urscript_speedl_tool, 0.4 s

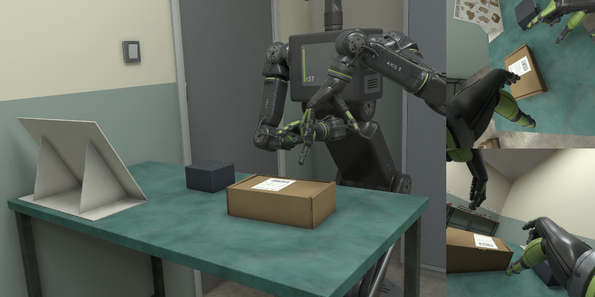R 182 259 1282, -58 56 -60, -57 -80 -19, 70, tips 15 -11 123, 15 105 124, 6 44 74, -10 40 66, -21 39 60. L 258 196 1095, 21 96 -20, 91 -26 -32, 96, tips 15 12 123, 21 -106 124, 4 -106 126, -12 -106 121, -27 -99 105. Base. Camera 399, -1 19 98, 100 6 0

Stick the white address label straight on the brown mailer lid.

speedl(in_tool([-0.017, 0.057, -0.050, 0.00, 0.00, 0.00]), a=5) # right
rq_move(63) # right
set_thumb([0.000, 0.000, 0.000]) # right
set_index([0.000, 0.000, 0.000]) # right
set_middle([0.000, 0.000, 0.000]) # right
set_ring([0.000, 0.000, 0.000]) # right
set_little([0.000, 0.000, 0.000]) # right
speedl(in_tool([0.002, 0.069, -0.013, 0.00, 0.00, 0.00]), a=5) # left
rq_move(0) # left
set_thumb([0.000, 0.000, 0.000]) # left
set_index([0.000, 0.000, 0.000]) # left
set_middle([0.000, 0.000, 0.000]) # left
set_ring([0.000, 0.000, 0.000]) # left
set_little([0.000, 0.000, 0.000]) # left
set_base([0.000, 0.000, 0.000])
